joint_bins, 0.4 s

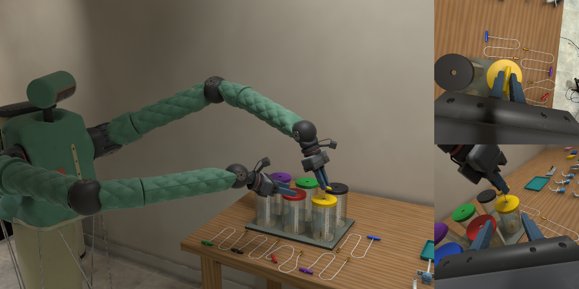R joints 93 -3 -92 65 -112 23 26, 952 433 209, 50 78 -37, 84 -54 0, 58. L joints -55 139 38 66 -63 53 18, 1027 550 208, 42 4 -91, 9 -100 0, 13. Torso joints 543. Camera 1930 -906 922, -67 67 -31, 72 70 -4

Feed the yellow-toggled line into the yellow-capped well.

128 128 128 128 128 128 128 135 125 128 125 130 127 121 130 0 128
